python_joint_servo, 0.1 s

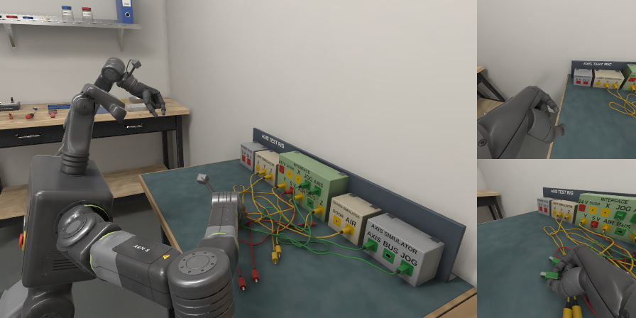R joints 134 69 -115 128 93 -31 52, 467 -126 15, -11 57 -81, 95 31 9, 4, tips 18 34 125, 16 61 126, 7 44 75, -10 40 66, -21 39 59. L joints 153 72 -79 110 98 -99 78, 435 311 271, 22 -43 -88, -89 -45 0, 14, tips 15 -26 125, 15 -67 125, 6 -43 74, -10 -40 66, -21 -39 60. Torso joints 117. Base. Camera 53 -858 531, 51 78 -35, 84 -54 2
right.servo_j([2.332, 1.202, -2.013, 2.231, 1.630, -0.544, 0.900])
right.gripper.move(0.004)
right.move_thumb(0.018, 0.034, 0.125)
right.move_index(0.016, 0.061, 0.126)
right.move_middle(0.007, 0.044, 0.075)
right.move_ring(-0.010, 0.040, 0.066)
right.move_little(-0.021, 0.039, 0.059)
left.servo_j([2.676, 1.252, -1.384, 1.918, 1.710, -1.729, 1.357])
left.gripper.move(0.014)
left.move_thumb(0.015, -0.026, 0.125)
left.move_index(0.015, -0.067, 0.125)
left.move_middle(0.006, -0.043, 0.074)
left.move_ring(-0.010, -0.040, 0.066)
left.move_little(-0.021, -0.039, 0.060)
torso.move(0.117)
base.move(0.000, 0.000, 0.000)

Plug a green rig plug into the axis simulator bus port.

right.servo_j([2.327, 1.200, -2.019, 2.235, 1.610, -0.537, 0.915])
right.gripper.move(0.000)
right.move_thumb(0.016, 0.045, 0.120)
right.move_index(0.018, 0.047, 0.121)
right.move_middle(0.007, 0.044, 0.073)
right.move_ring(-0.010, 0.040, 0.064)
right.move_little(-0.021, 0.039, 0.057)
left.servo_j([2.677, 1.251, -1.383, 1.917, 1.710, -1.730, 1.356])
left.move_thumb(0.015, -0.026, 0.124)
left.move_little(-0.021, -0.040, 0.059)
